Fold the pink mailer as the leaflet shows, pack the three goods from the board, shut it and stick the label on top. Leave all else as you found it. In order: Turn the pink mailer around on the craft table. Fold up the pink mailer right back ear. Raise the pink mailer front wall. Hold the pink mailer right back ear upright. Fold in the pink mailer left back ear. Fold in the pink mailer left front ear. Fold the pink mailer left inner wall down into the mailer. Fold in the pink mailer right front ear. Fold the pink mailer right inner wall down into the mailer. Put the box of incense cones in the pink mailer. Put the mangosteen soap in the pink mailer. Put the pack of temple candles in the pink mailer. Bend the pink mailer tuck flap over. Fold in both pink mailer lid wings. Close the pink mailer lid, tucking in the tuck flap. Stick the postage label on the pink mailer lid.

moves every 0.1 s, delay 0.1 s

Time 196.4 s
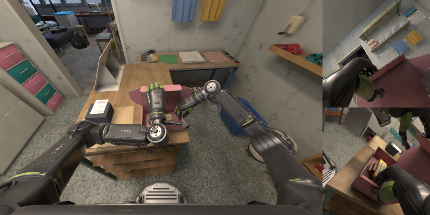C548 R528624347491600499401491493003t515537624i523555625m504555625r490543556l478541551e595593291 L496585352494552585503585448046t515484624i521424626m504422625r488422622l472414609e424594303 E500548

Rt502509498i500495499m504495498 L480493498498501499500l501504500
R499496499t502499500i501501500m503500500 L461487498495502498500i501500500e460489491
R499482499t501497500i500503500m501503500 L447488497492504496500i500499500e442483482
R500468499500501499500t500496499i501505499m500505499 L442493497489506494500i500498500e433479471
R506466500498506500500t500484499i501518499m501518499r500498503l500500503 L443497498487506492500e433476463
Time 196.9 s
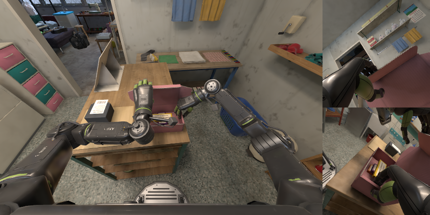C548 R528621347491600499401491493008t515534624i523557626m504557626r490543556l478541551e595592292 L481582351498559581504581441046t515484624i521424626m504422625r488422622l473420609e408590298 E500548

R512472502495511502500t500484500l500499503 L448498499486505490500e440472459
R519478504492517504500t500488500i500512500m502512500r500498507l501498506 L456500502486505487500e450470457
R524481506489522505500t500496500r500499504l500499504 L462502504485505484500e459468457
R525485506488523506500l500500503 L468504506484504482500
R525485507489523506500r500500502l500500502 L472504507483503481500
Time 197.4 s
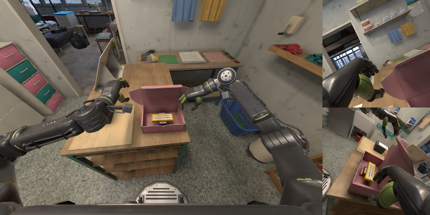C548 R536606349485598490403487519040t515519624i524574625m506574625r490541562l478540556e602586291 L456582352521576562513561421047t515484624i521422626m504422625r488422622l473420609e377574276 E500548

R523486508489523506500r500500502 L475505509483503480500
R520487508490523507500r500500502e515494488 L479506510484502479500
R518488508490523508500r500500502l501500501 L485509512485500478500
R516489509490523508500r500500502 L490511514485499478500
R512490510491523508500 L495512516485499479500
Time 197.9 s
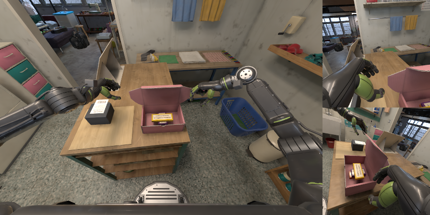C548 R546599353468593482420484558040t515519624i524574625m506574625r490541564l478540558e610584284 L445585356551577539525530408047t515484624i521422626m504422625r488422622l473420609e369565264 E500548

R510491511492523509500l500499501 L498512516486498480500
R507492511492523510500 L500508510492498487500
R505494511493523510500
R504494511493524510500
R504494512493524510500
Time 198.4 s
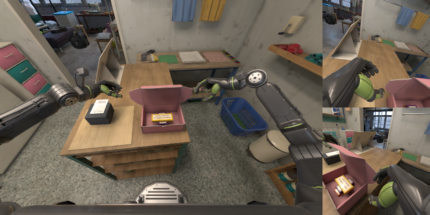C548 R551594359445583487456485589040t515519624i524574625m506574625r490541566l479539560e614584277 L443590363573563525533500405047t515484624i521422626m504422625r488422622l473420609e371567266 E500548

R503494512493523511500
R503494512493523511500
R502494512492524510500
R502494510493522510500
R501496506496513506500
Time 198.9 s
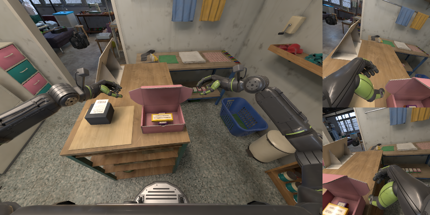C548 R552591368427568508507496600040t515519624i524574625m506574625r490541566l479539560e616584274 L443590363573564525533500406047t515484624i521422626m504422625r488422622l473420609e370567266 E500548

R500498501499505502500
hold
R501499499500500500500
hold
R500499499
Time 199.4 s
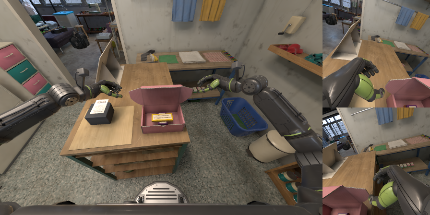C548 R552590370425564515519500598040t515519624i524574625m506574625r490541566l479539560e616585274 L443590363573564525533500406047t515484624i521422626m504422625r488422622l473420609e371567266 E500548

hold
R500500498
L501499499
hold
hold
L500499498499500500500
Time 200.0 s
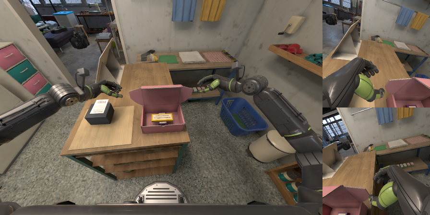C548 R552590370425564515519500598040t515519624i524574625m506574625r490541566l479539560e616585274 L443590363573564525533500406047t515484624i521422626m504422625r488422622l473420609e371567266 E500548

hold
L500499499t500501500i500498500
Lt500507501i501491501m501496501r500506498l500502500
Lt500517501i502482501m501486501r500522488l502516498
Lt500524500i502479500m502477501r502534468l506537482
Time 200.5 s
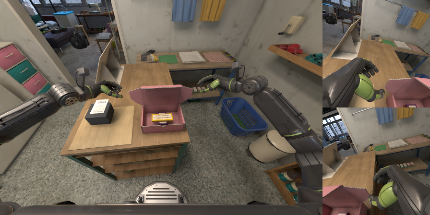C548 R552590370425565515519500598040t515519624i524574625m506574625r490541566l479539560e616585274 L443590363573564525533499406054t515487625i521417626m504420626r488425620l473421609e371567266 E500548

Lt500522498i502481498m502477499r502530454l506538463
Lm502484499r502516461l503523457
Ll501507471
Li500498499l500500486
Lr500500498
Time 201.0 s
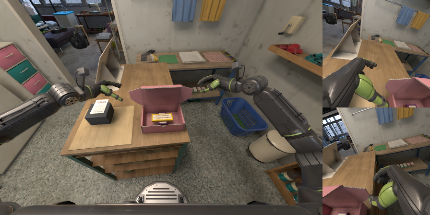C548 R552590370425565515519500598040t515519624i524574625m506574625r490541566l479539560e616585274 L443590363573564525533499406096t515512623i524396625m507394626r490460570l478461564e371567266 E500548

R494502499t500504500i500495500m500496500 Lt500491502i500505501m500505500r500500496l501499496
R484506499 Li500503500
R477510498m500496500 Lt500492501
R475510498t500503500i500495500m500496500 Lt500495500m500504500
R480507499i500495500m500496500 Li501496498m500504500
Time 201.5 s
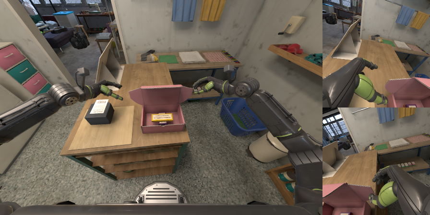C548 R545594370425565514519500598032t515522624i524570625m506570625r490541566l479539560e614587275 L443590363573564525533499406087t515503625i523405627m507398626r490460567l479460559e371567266 E500548

R491503499t500503500m500496500 Lt500496500i501493498m500504500
Ri500495500m500496500 L508501500t500496500i501492498m500504500
R501499498500500501500t500503500i500495500m500496500 L520505502500501500500t500496500i500492498m500504500
Ri500495500m500496500 L529508505500502501500t500496500m500504500
R501499500t500503500i500495500m500496500 L532509506500502501500t500496500m500505500
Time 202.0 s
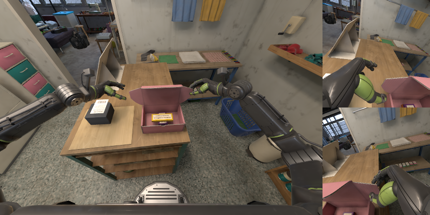C548 R541595370425564515519500598022t515526624i524562625m506564625r490541566l479539560e611589277 L449592364573564524532499405081t515498625i524397625m506405626r490460566l479460559e372569269 E500548

Rt500503500i500495500m500496500 L525507504t500496500m500505500e511509517
Rt500503500i500495500m500496500 L511503500500501500500t500496500m500505500
Rt500498501i500495500m500496501 Lt500496500m500505500
Ri500495500m500496500 Lt500496500m500505500
Ri499495500m500495500 Lm500505500
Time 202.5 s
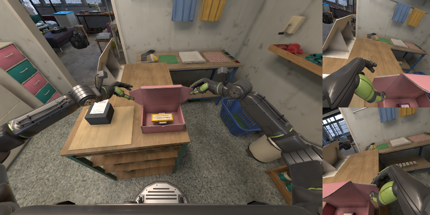C548 R541595370424564514519500598013t515528624i524555626m506558626r490541566l479539560e611589277 L457595365573565522530499404073t515492625i524396625m506412626r490460566l479460559e376573276 E500548

Rm500494500 Lt500497500m500505500
Rm500495500 Lt500497500m500505500
Rt500506499i500498499m500499499 Lt500497500m500505500
Rt501515497i499494498m500497497r500500498l500501498 Lt500497500m500505500
Rt502524493i498490496m499493495r500500497l501500497 Lt500497500m500505500
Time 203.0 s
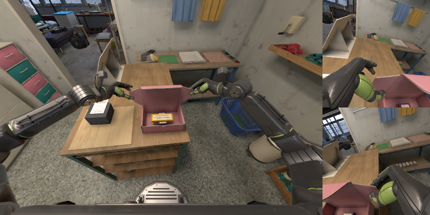C548 R541595370425564515519500598008t515529624i523550625m506553625r490541566l479539560e611589277 L457595365573564522530499404065t515488625i524396625m506420626r490460566l479460559e376573276 E500548

Rt503527489i496488494m499490494l501501497 Lm500506500
Rt502522490i496489494r500500497l501501497 Lt500498500m500506500
Rt503523490i496487494m499489494r500500497 Lt500503500m500506500
Rt503521491i498485493l500500498 Lm500506500
Ri498485494r500500497l500500498 Lm500506500
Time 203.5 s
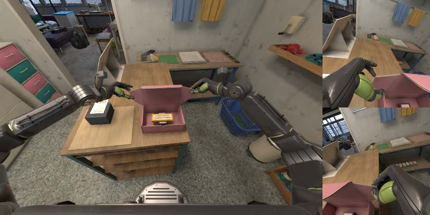C548 R541595370424564515519500598000t515537623i523548625m503551623r490541561l479540555e611589277 L457595365573564522530499404059t515486625i524396625m506428626r490460566l479460559e377573276 E500548

Rt503523491i495488495l500500498 Lm500506500
Lt500501500m500506500
Rm503491495r500501497l500501498 Lm500506500
Lm500506500
Rt503525489l500501498 Lm500506500
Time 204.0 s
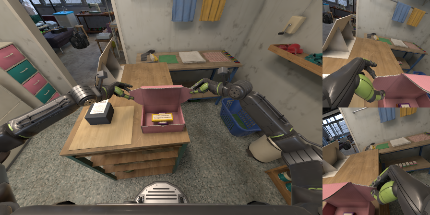C548 R541595370424564514519500598000t515535623i525546624m503549623r490541558l479541552e611589277 L457595365573565522530499404057t515489625i524396625m506438626r490460566l479460559e376573276 E500548

Lm500506500
Ri494489494r499501499l500501499 Lm500506500
Lm500506500
Lm500502499
Lt501492499i500504501m500503497r500499499
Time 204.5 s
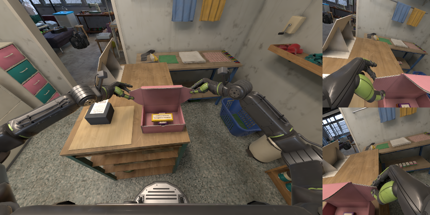C548 R541595370424564514519500598000t515536623i522547625m504550624r490542556l478542551e611589277 L457595365573564522530499404053t515489625i524396625m506446626r490460566l479460559e377573276 E500548

Lt501482498i500509503m499507496r500500497l500500498
Lt502472495i499514503m499511494
Lt502477495i499512503m499510495r500500497l500500497
Lt501481494i499512500m499511495r500500497
Rt503523491i497486494r500501500 Lt501486496i500510499m499512496r500500497l501499498
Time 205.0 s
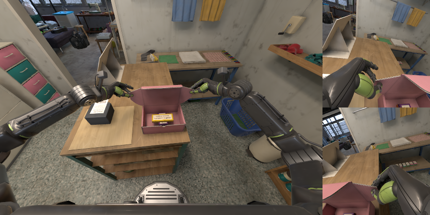C548 R541595370424564514519500598000t514536623i522548625m504550624r490542556l478542551e611589277 L457595365573564522530499404022t516468622i523409628m506453622r490460564l479460557e377573276 E500548

Lm499513495r500500497l501499498
Lt501485495i500505498m498514494r500500497l501499498
L501499499t502481493i500505498l500500498
Lt502476492i500509498r500499497l500500498
Ll500500498
